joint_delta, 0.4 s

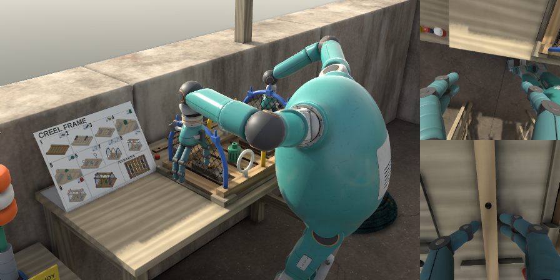R joints 78 93 -98 96 99 -55 -58, 392 -494 23, 0 1 -100, 27 96 0, 35, tips 0 -27 145, 12 25 147, -12 26 147. L joints 85 122 -65 130 -66 88 -69, 270 413 265, 0 1 -100, -16 -99 -1, 110, tips 0 65 145, 12 -63 146, -12 -63 147. Torso joints 477. Base. Camera -361 1449 955, 43 -78 -44, -88 -48 0

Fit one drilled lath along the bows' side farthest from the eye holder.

R497498500499499503501484t500508500i500491500m500492500 L500500500500500500500499t500500500i500499500m500500500 B500500500
